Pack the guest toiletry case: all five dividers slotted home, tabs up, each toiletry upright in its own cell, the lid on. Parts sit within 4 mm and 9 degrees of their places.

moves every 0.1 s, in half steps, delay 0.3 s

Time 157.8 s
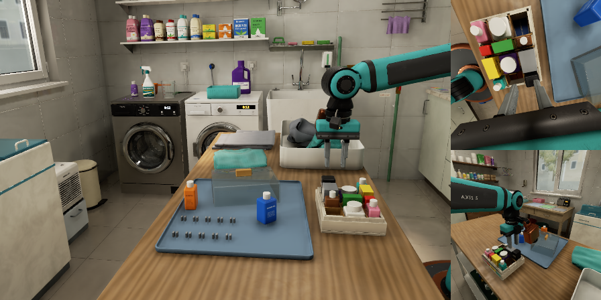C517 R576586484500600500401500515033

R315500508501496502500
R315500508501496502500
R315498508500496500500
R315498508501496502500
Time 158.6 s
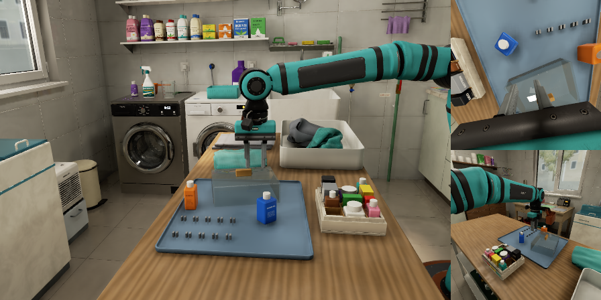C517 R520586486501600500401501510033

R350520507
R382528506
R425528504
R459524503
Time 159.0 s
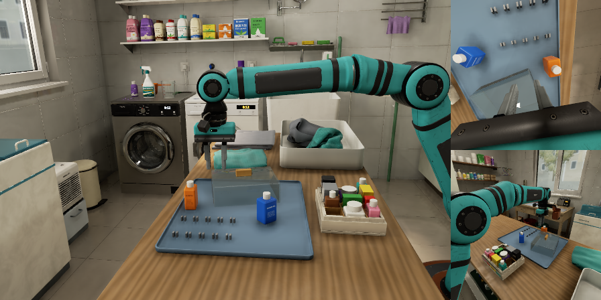C517 R492586487500600500400500508033

hold
hold
hold
hold
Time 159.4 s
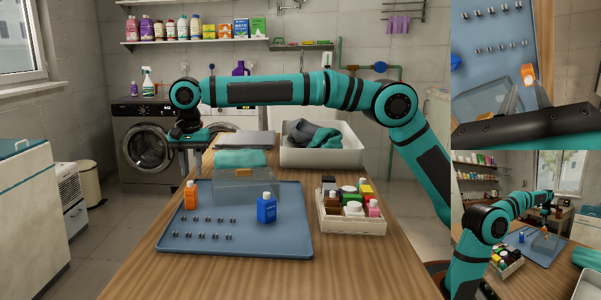C517 R476591487501600500400501507033

hold
R503512501
R503524503
R503536503
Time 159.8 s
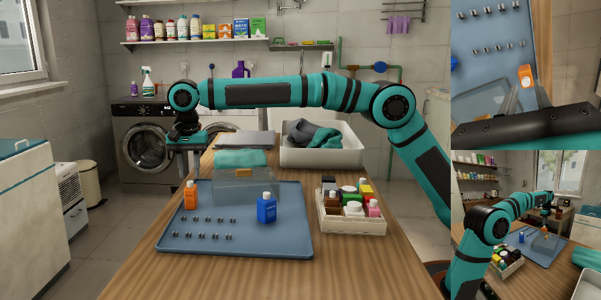C517 R475592487500600500400500507033

R501538504
R503528501
hold
hold
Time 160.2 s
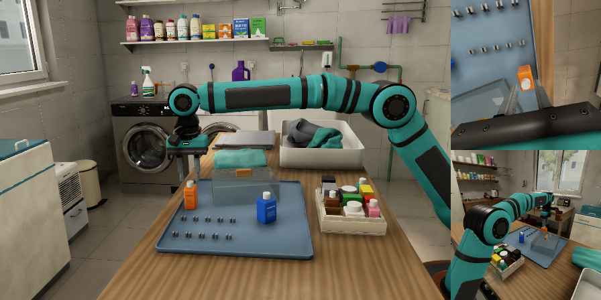C517 R475596487500600500400500507033

R503498501501500502479
R503498501
hold
hold
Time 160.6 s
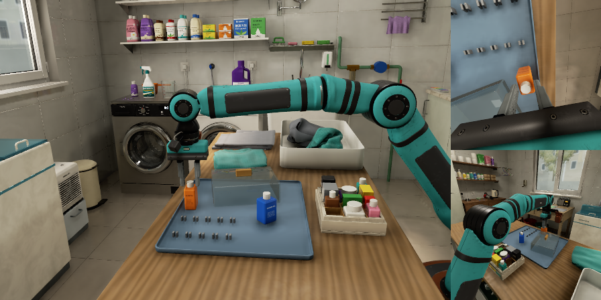C517 R475599487500600500400500507032

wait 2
R503484501500500500490
R503466501
R503434501
R504404501
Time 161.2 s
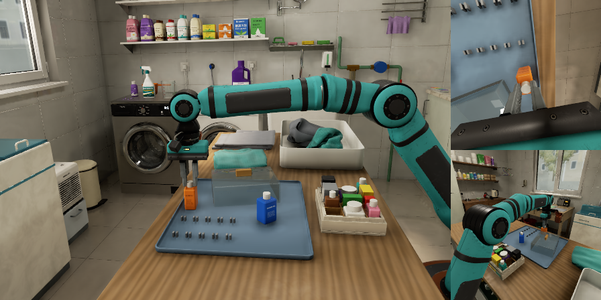C517 R475599487500600500400500507019

R509374501
R525358500500496500500
R566372501500484500500
R612400500500470500500
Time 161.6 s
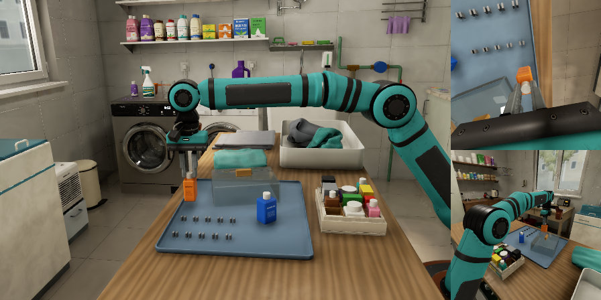C517 R475590487500600500400500507019

R652436499500452500500
R673462498500440500500
R678482496500432500500
R680492496500428500500
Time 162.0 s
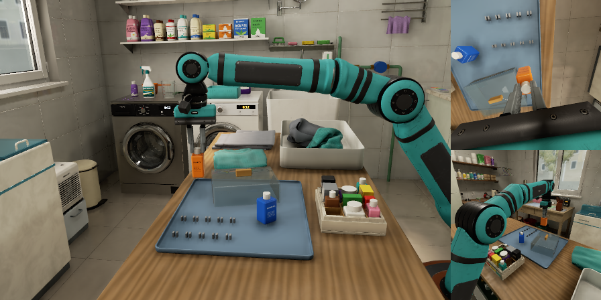C517 R485572487500600501400500498019

R681494498500426500500
R683496497500424500500
R683496497500424500500
R683498497500424500500
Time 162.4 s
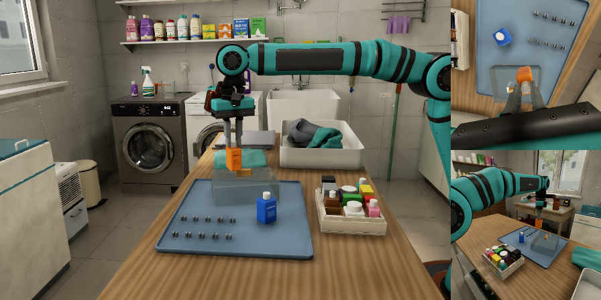C517 R511569487499600500407500464019

R683498497499426498500
R683498497499426498500
R683498497500426500500
R681500498500426500500
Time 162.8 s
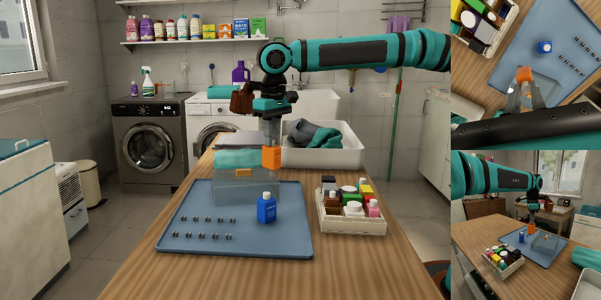C517 R538569486499600500428499431019

R678504496500432500500
R668512498502440499500
R640524497502456499500
R609532499500472500500
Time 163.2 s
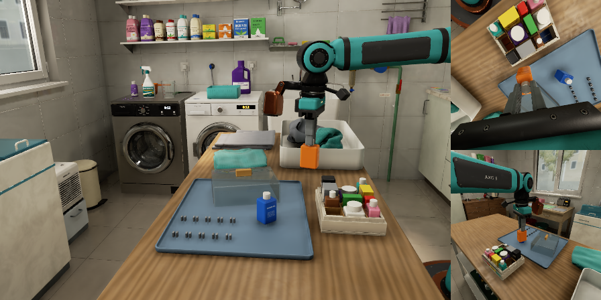C517 R565569486499600500459499409019

R569532498499486498500
R538526500
hold
hold
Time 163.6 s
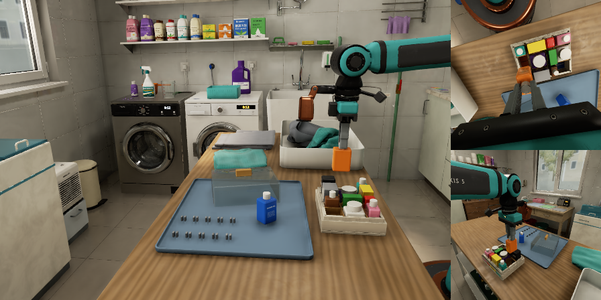C517 R586573486499600500482500402019

hold
hold
R502498499
hold
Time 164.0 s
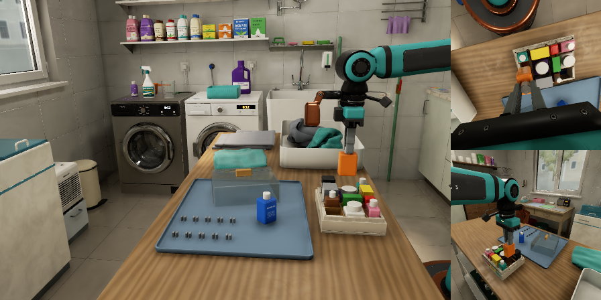C517 R589576486500600500483500401019

R502500499
R502512499
R502526499
R502544499
R502556499
R502560499
R502558499
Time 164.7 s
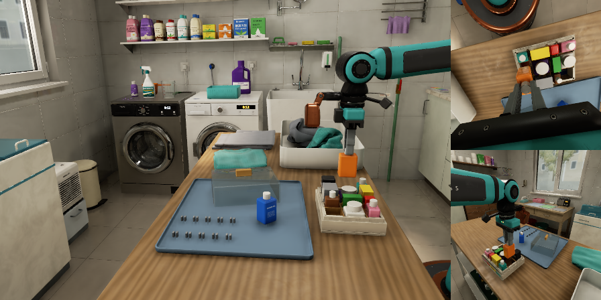C517 R589577486500600500483500401019

R502554499
R502548499
R502546499
R502542499
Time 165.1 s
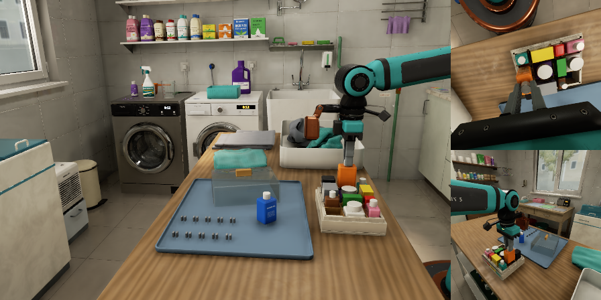C517 R589586486500600500483500401019

R502538499
R502532499
R502522499
hold
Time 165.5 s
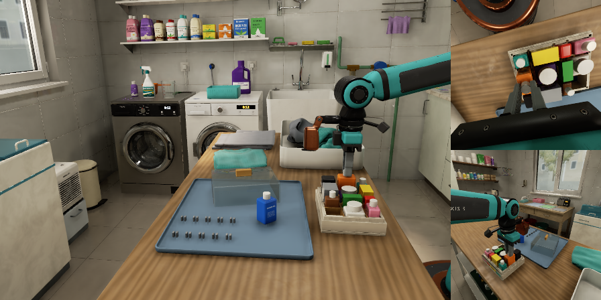C517 R589594486500600500483500401019

hold
hold
R503500501500500500510
hold
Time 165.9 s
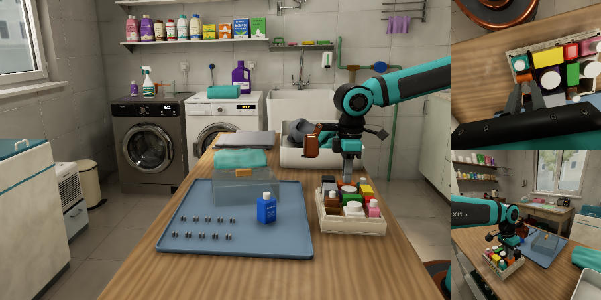C517 R589598486500600500483500401019

hold
R502498499
R502496499
R502484499
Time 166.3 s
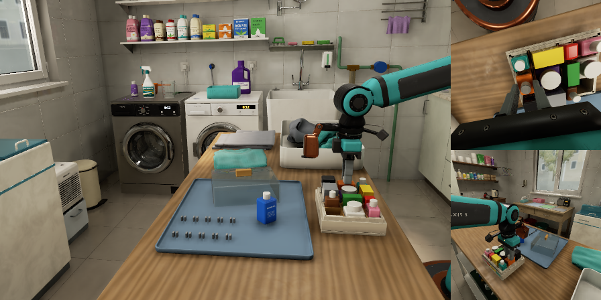C517 R589598486500600500483500401029

R497468499
R482446491500496500500
R459434484500490500503
R419438468500474500500
R381450456500458500500
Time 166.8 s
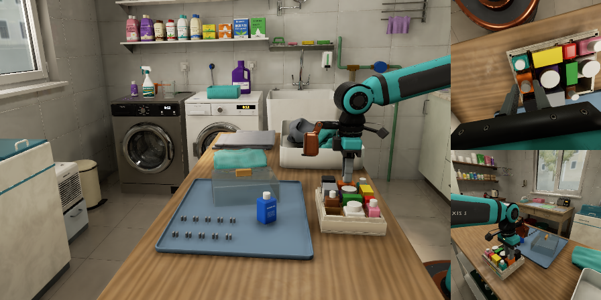C517 R589596486500600500483500401029

R355468446500444500500
R338482441500438500500
R333492438500436500500
R333498438500434500503
